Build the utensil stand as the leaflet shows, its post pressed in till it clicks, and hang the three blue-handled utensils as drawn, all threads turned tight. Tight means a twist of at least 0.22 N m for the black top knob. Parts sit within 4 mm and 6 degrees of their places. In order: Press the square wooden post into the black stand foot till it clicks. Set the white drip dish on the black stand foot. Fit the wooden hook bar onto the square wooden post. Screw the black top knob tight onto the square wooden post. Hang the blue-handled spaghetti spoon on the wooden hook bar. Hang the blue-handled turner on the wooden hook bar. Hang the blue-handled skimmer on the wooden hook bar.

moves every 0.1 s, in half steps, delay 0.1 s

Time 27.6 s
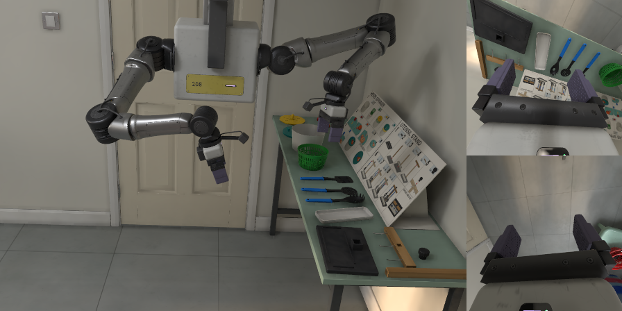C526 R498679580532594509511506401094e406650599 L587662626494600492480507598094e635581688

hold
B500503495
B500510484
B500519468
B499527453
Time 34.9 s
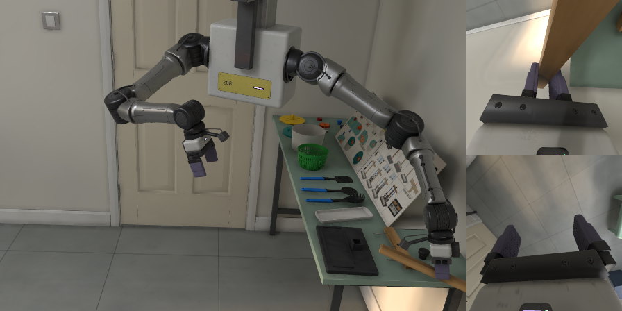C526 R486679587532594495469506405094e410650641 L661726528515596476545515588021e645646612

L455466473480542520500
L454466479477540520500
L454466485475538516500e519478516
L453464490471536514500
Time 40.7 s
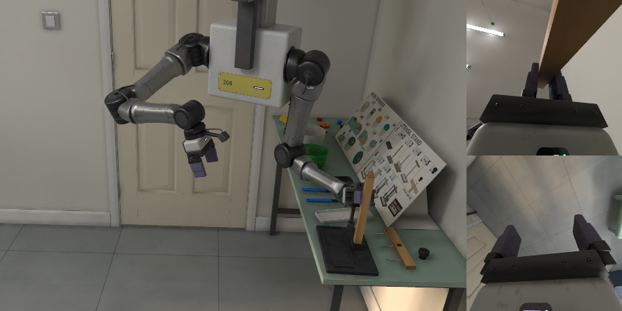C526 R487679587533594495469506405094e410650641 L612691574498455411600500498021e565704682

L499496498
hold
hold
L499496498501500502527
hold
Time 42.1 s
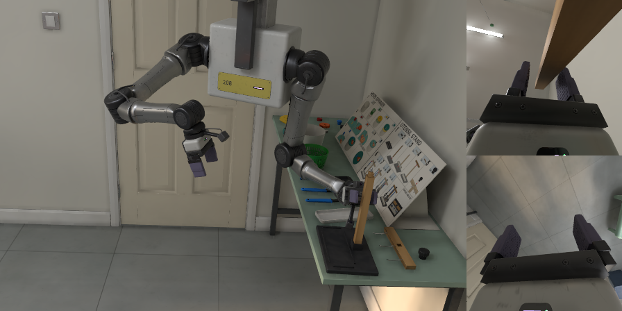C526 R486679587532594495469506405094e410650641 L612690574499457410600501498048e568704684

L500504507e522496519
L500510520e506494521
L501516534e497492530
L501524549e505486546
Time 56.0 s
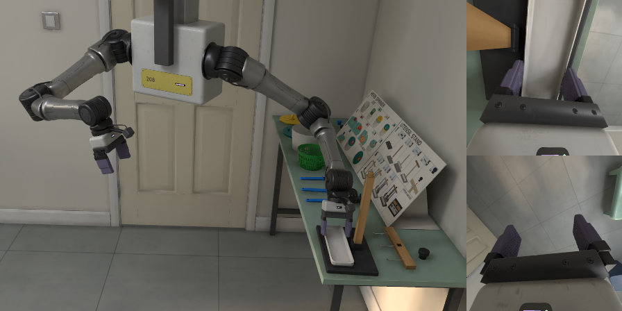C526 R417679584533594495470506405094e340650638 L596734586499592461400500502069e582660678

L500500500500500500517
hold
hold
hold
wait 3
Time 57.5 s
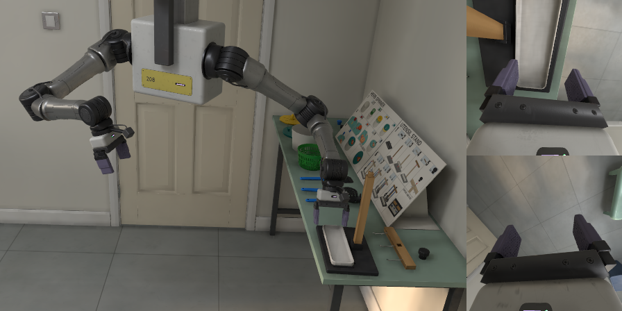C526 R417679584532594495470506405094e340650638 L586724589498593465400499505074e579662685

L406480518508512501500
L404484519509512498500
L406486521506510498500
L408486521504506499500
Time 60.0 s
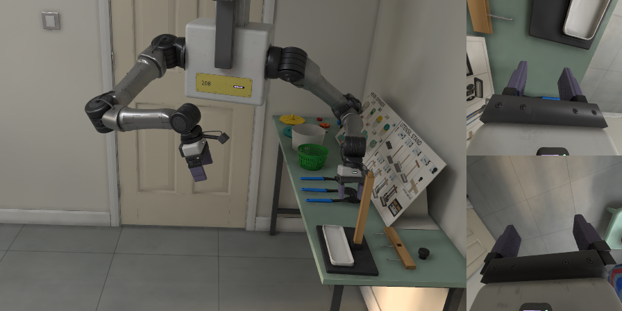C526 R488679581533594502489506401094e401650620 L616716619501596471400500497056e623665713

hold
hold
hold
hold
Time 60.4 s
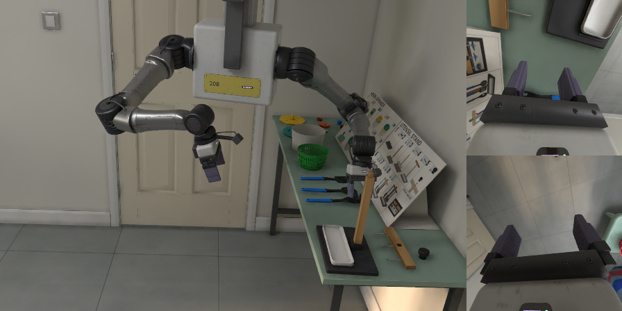C526 R494679581532595502490505401094e408650618 L621716621501596471400500495056e628665716

hold
hold
hold
hold
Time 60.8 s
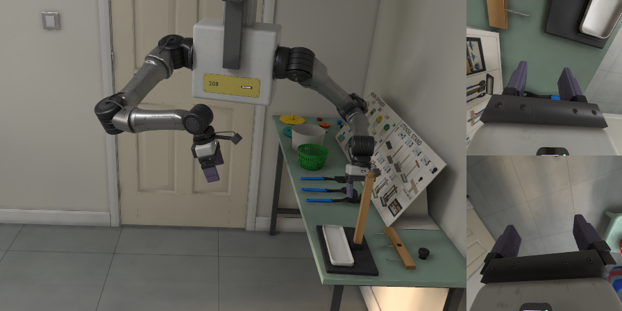C526 R494679581533594502490506401094e408650618 L621716621502596471400500495056e628665716

hold
L512502489
L526504475501502502500
L547506455502504503500
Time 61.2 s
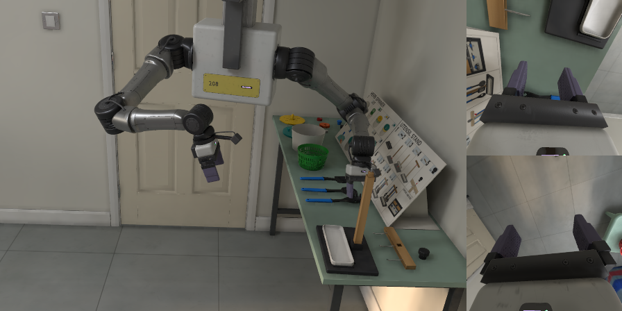C526 R494679582533594502490506401094e408650618 L623717620501596471400500495056e630665713

L563506443502504503500
L573508433
L576510428498498497500
L573514431
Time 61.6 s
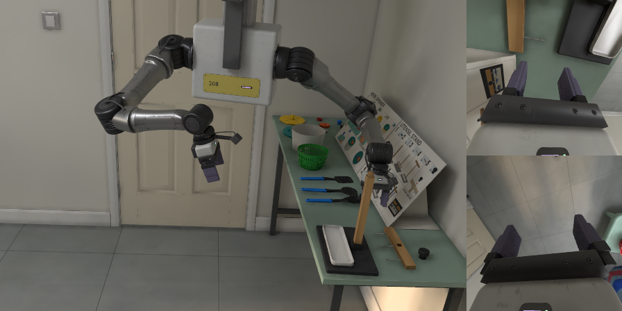C526 R494679581533594502490506401094e408650618 L637718607499596472400498497056e636665699

L563518438498498497500
L545522454499498498500
L526522471
L510514487
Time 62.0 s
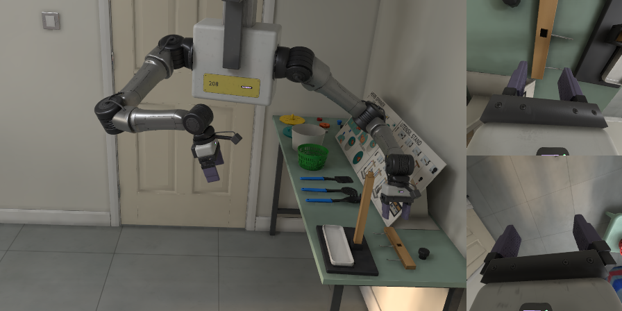C526 R494679581533594502490505401094e408650618 L648722596501596471400500496056e639665690

L503506498
hold
hold
L499512498
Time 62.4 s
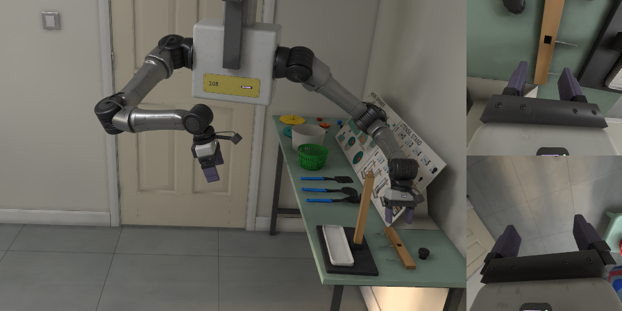C526 R494679581533594502490506401094e408650618 L650724594501596471400500496056e639665688

L499526496
L498542491
L497552490
L499552488
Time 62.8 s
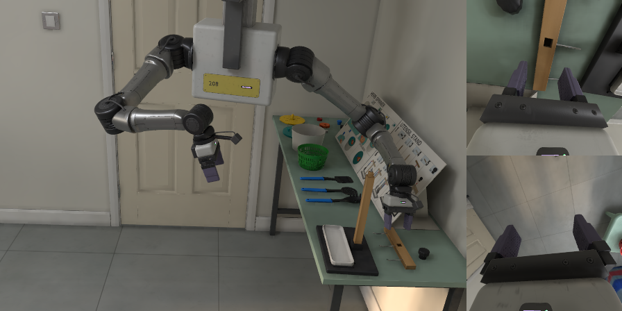C526 R494679581533594502490506401094e408650618 L650730593501596471400500496056e638668686

L499544488500500500460
L500530490500500500460
L501520494500500500460
L500510497
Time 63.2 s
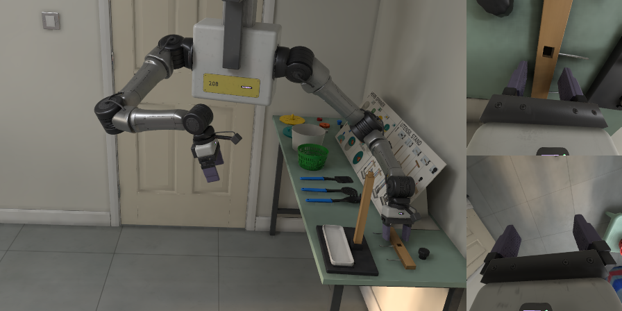C526 R494679581533594502490506401094e408650618 L650739590501596471400500496056e635672681

L500502500500500500460
L500500500500500500460
L500500500499500498465
hold
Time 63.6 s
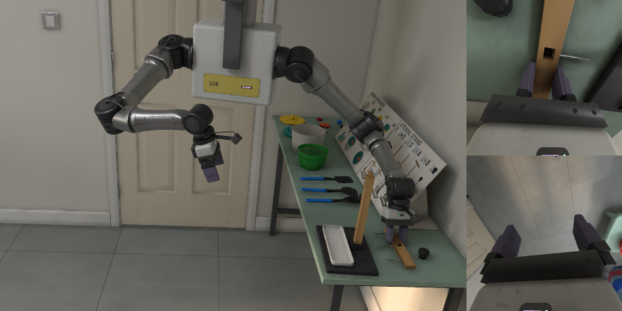C526 R494679581533594502490506401094e408650618 L650740590501596471400500496031e635672681

L500500500500500500500
hold
hold
L499486498
L501468494498502501500
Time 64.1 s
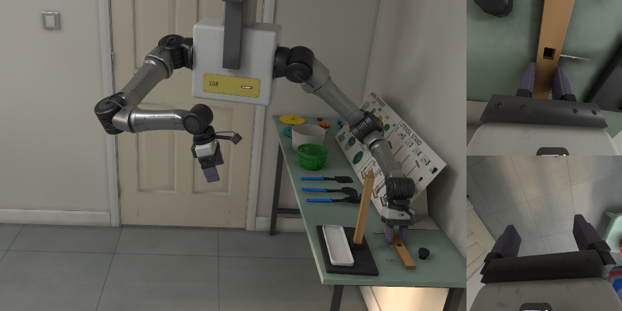C526 R494679581533594502490506401094e408650618 L650740590501596471400500496031e635672681

L503452480494512505500
L504442465489522506500
L496430461485532506500
L487418462481540504500e518474494
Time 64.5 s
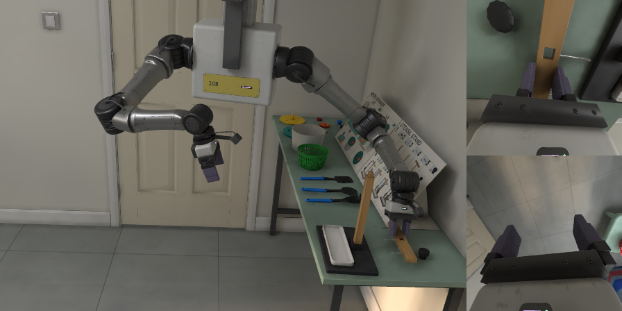C526 R494679581533594502490506401094e408650618 L650731587496594467400498504031e638668680

L482410469484542495500e519470498
L477404472486538485500
L474400475490524477500
L473398478495504474500
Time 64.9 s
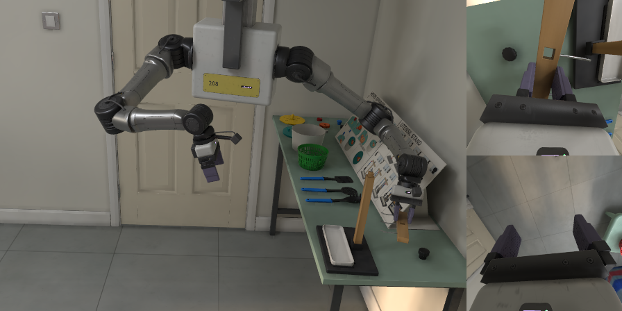C526 R494679581533594502490506401094e408650618 L646711579489590459406504533031e643661679

L470400483504484479500
L466400485510468490500
L462400489512460503500
L458402494512460516500
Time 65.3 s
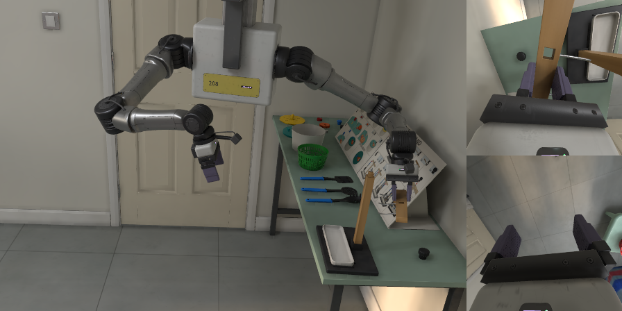C526 R494679581533594502490506401094e408650618 L640689575506592461405517526031e648652674

L452404499512468523500
L446404501512478523500
L442406506506490515500
L437416512
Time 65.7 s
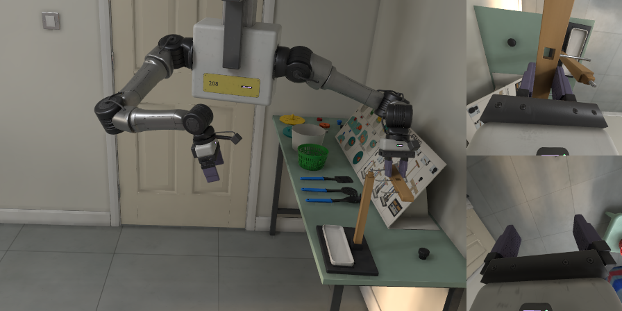C526 R494679581533594502490506401094e408650618 L629668575501595470400502503031e651644665

L433454530
L435490541
L453518537501500502500
L476528525
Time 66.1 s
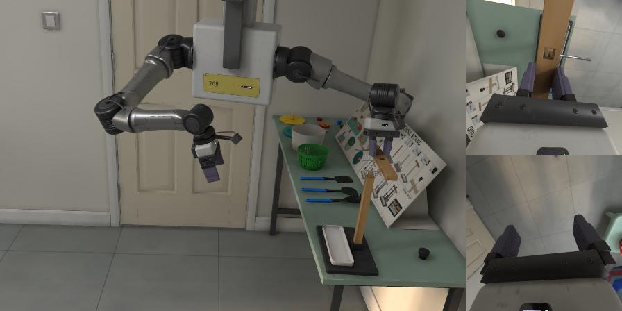C526 R494679581533594502491506401094e408650618 L615657580500596470400500502031e651641662

L494520512
hold
L500500500
hold
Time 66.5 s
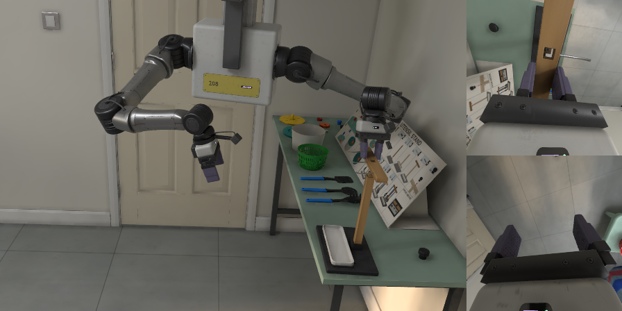C526 R494679581533594502490506401094e408650618 L612661584499596471400500502031e650644664

L500502500
L500510500
L499518498
L500522497
L502522499
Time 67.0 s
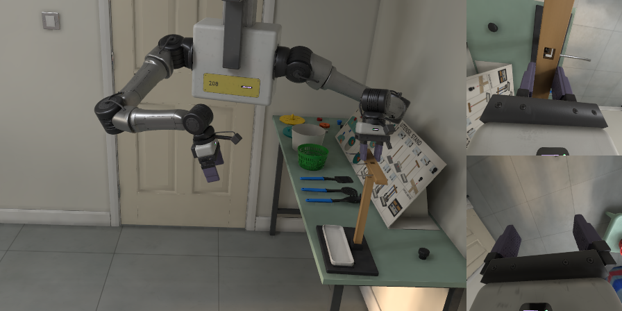C526 R494679581533594502490506401094e408650618 L612663584499596471400500502031e650645665

L500522500
L500518500
L500516500
L500514500
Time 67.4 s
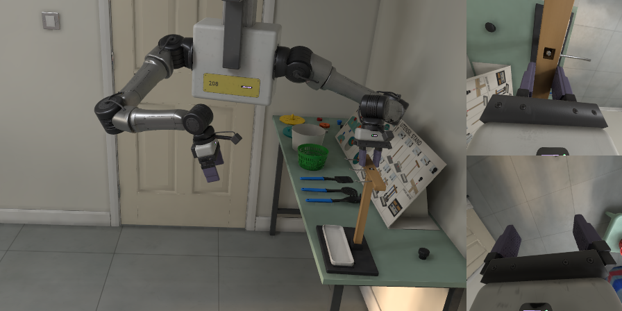C526 R494679581533594502490506401094e408650618 L612668583499596471400500502031e650647666

L500508500
hold
L500502500
hold
L500502500502500499519
hold
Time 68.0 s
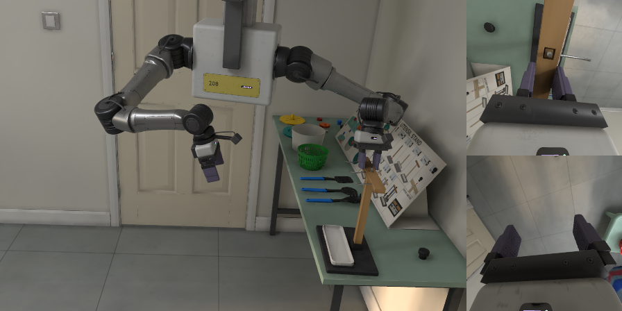C526 R494679581533594502490506401094e408650618 L612669583499596471400500502031e649648667

hold
hold
hold
hold
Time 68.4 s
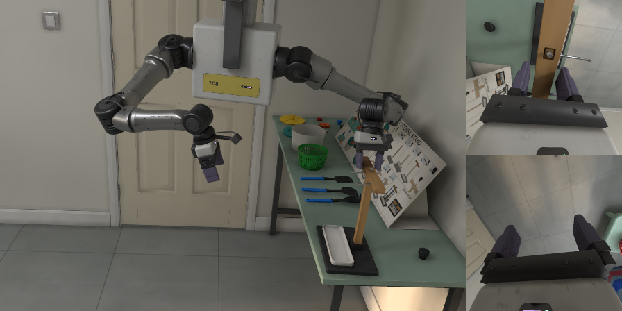C526 R494679581533594502490506401094e408650618 L612670584500596471400500502050e649647666

L500496500
L500482503
L504464505501498502510
L514446502502490506500
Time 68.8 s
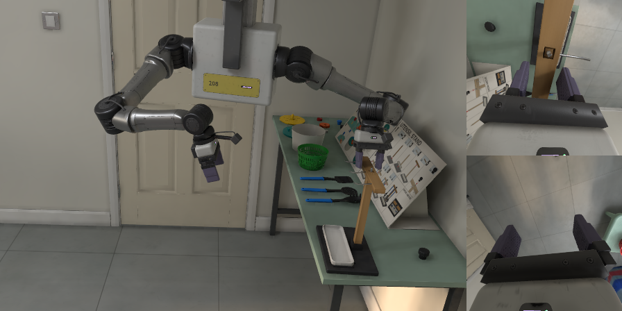C526 R494679581533594502490506401094e408650618 L612667584500596471400500502050e650647666

L530438497504480509500
L557466490508464514500
L578506481512448519500
L580534480513442520500
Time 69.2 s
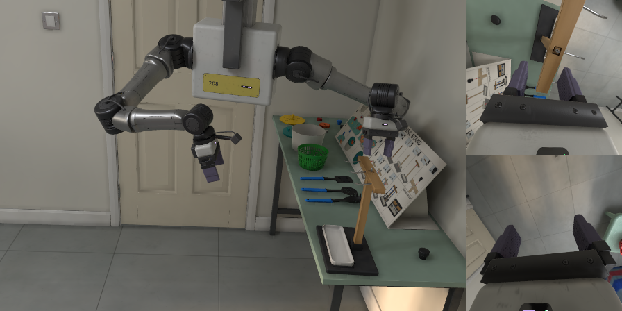C526 R494679581533594502490506401094e408650618 L619658583497597474401493486059e650645664

L571544482513440520500
L564550482513440518500e499504498
L560552483514440515500e499500496
L556552485514438512500e497504490
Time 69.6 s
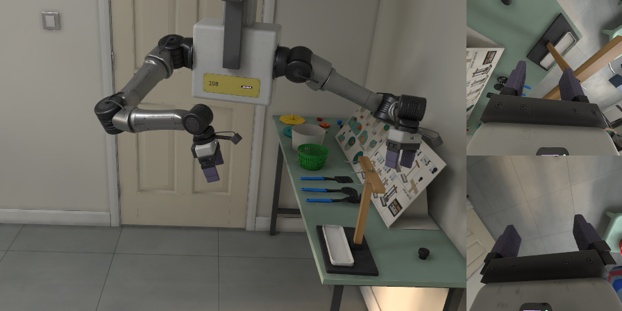C526 R494679581533594502490506401094e408650618 L637668579491598482422482439060e649648664

L550552487514438509500
L548556487513438508500
L548556487514438505500
L546560488512438503500
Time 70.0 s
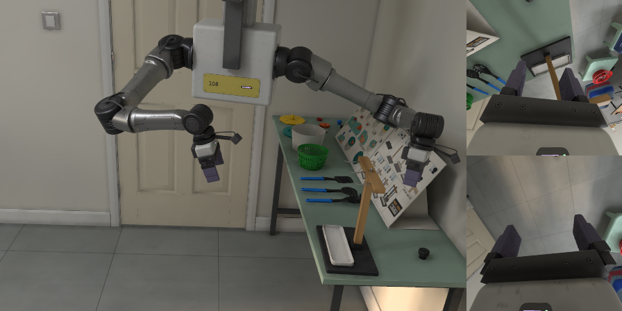C526 R494679581533594502490506401094e408650618 L647678576491599488455485412060e648649662

L545560487511438502500
L543566488513438500500
L542572489512438499500
L540580490509438496500e478532471
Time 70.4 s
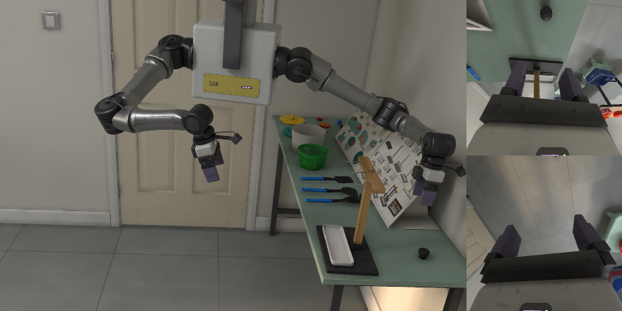C526 R494679581533594502490506401094e408650618 L658693573493600495506495400060e646652656

L538588491510440493500e472540469
L531592492507448492500
L524590492505458494500
L514572495504476495500
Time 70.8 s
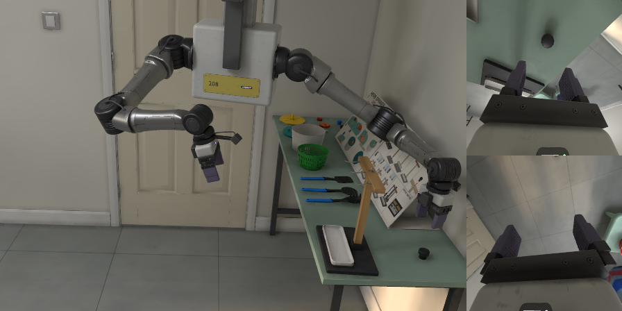C526 R494679581533594502490506401094e408650618 L665710572498600499543500410060e641658650

L506550498
L502526499
hold
hold
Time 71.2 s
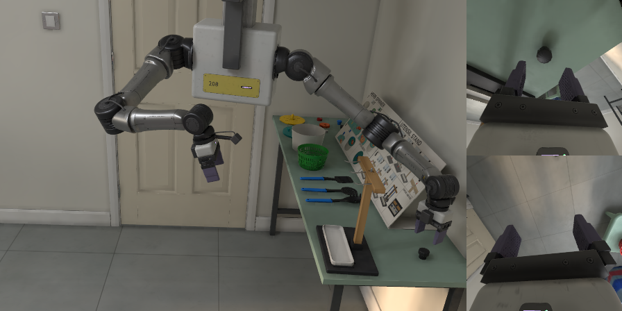C526 R494679581533594502490506401094e408650618 L667722571500600500552500415060e637662646

hold
L501512502
L501526502
L500542500
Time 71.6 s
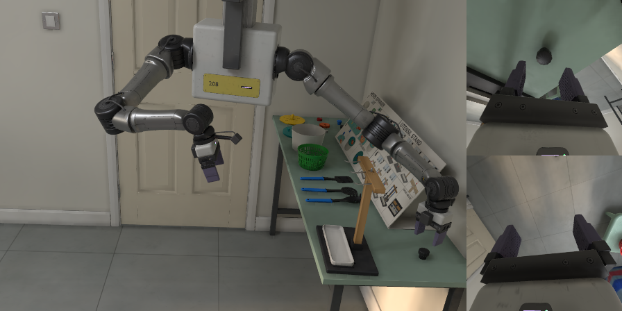C526 R494679581533594502490506401094e408650618 L667724571500600500552500415060e637663646

L499552498
L499554498
L500546500499500498466
L500534500
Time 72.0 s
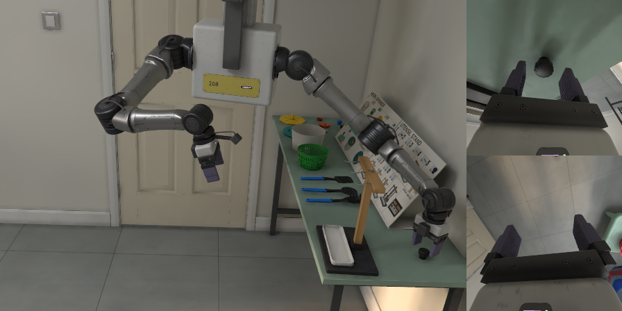C526 R494679581533594502490506401094e408650618 L667734571500600500552500415060e634666643

L500520500
L500510500
hold
hold
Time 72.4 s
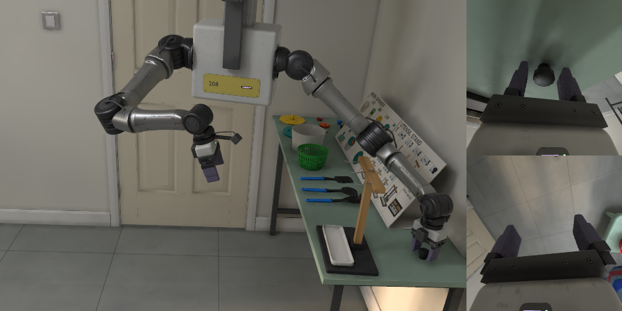C526 R494679581533594502490506401094e408650618 L667738571501600500552499415048e632668641

hold
hold
hold
L500486500
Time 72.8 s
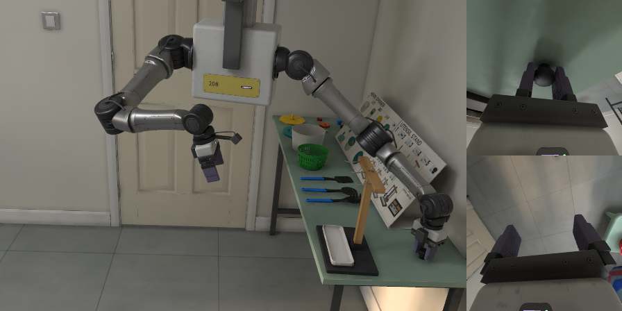C526 R494679581533594502490506401094e408650618 L667738571501600500552500415032e632668641

L500470500498500501492
L500450500497498500500e516492525
L494434499494496499500
L484418499489494498500
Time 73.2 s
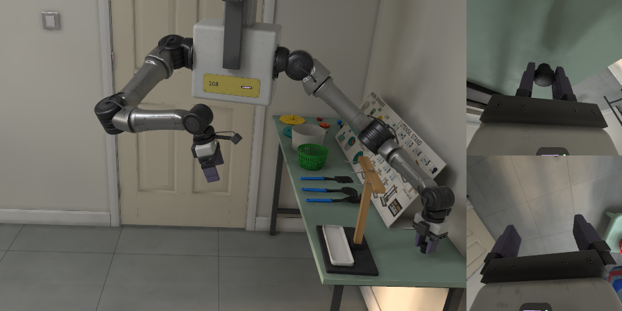C526 R494679581533594502491506401094e408650618 L666728571501600497553497415032e635666646

L477408500485492496500
L468404501483494498500
L460404500484496499500
L453406500487498502500e514488532
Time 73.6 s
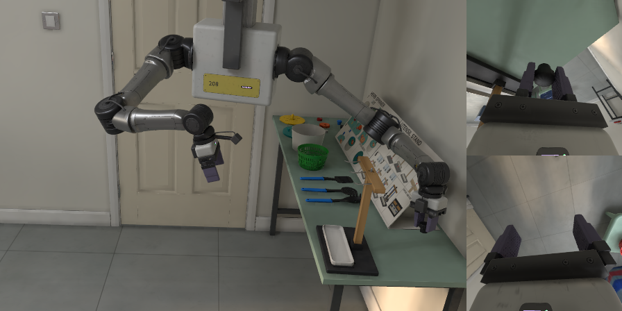C526 R494679581533594502491506401094e408650618 L661710571504599487556487418032e641662656

L451410501490500503500e508494524
L447412502492502503500
L442414503497504502500
L439416505502506503500
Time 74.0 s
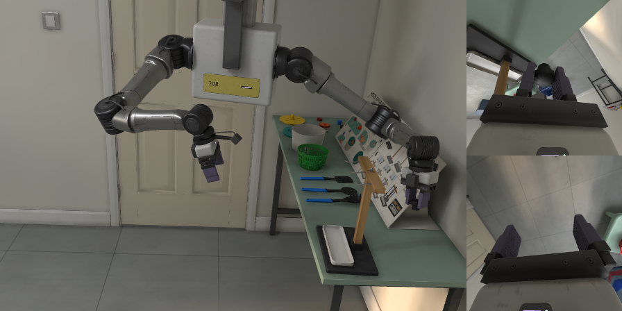C526 R494679581533594502490506401094e408650618 L649691571503598480556482419032e643659661

L436420505507508502500
L432422506510508503500e519450476
L430424507514508502500e534410475
L427426509518508501500e534390465
